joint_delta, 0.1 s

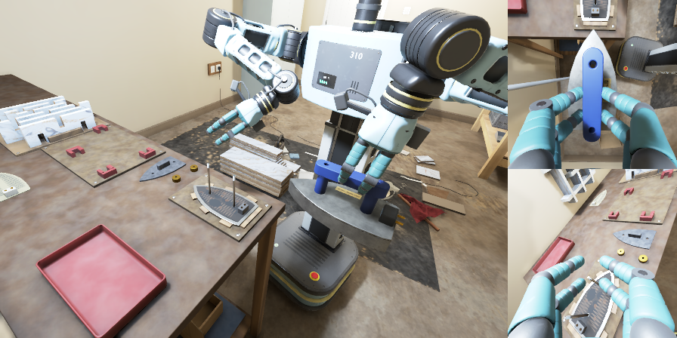R joints 104 23 -112 120 47 -103 -117, 502 -119 184, 73 -40 -55, -65 -65 -39, 20, tips 19 -18 131, 19 18 131, -19 18 131, -19 -18 131. L joints 93 60 -76 101 -79 98 -126, 478 254 242, 4 -17 -99, -98 -20 0, 18, tips 19 17 130, 19 -17 130, -19 -17 130, -19 17 130. Torso joints 698. Base. Camera 862 370 491, -60 -57 -57, -71 70 5

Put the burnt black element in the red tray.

R531400386569331537415500t500500500i500500500m500500500r500500500 L501500501500501501500485t500467481i500549453m500549451r500452456 B500500500
